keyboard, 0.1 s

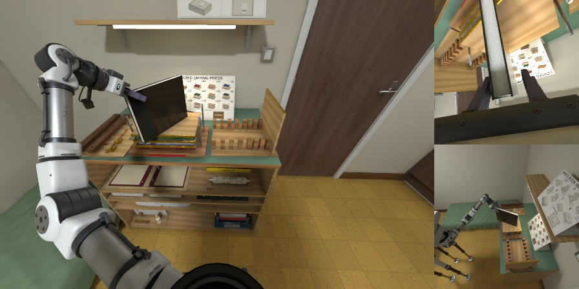R -306 222 567, 39 65 65, -85 -1 52, 52. Base. Head 0 39. Camera 550, 0 63 78, 100 0 0

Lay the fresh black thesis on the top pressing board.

> d8 f3 w13 k5 j3 x7
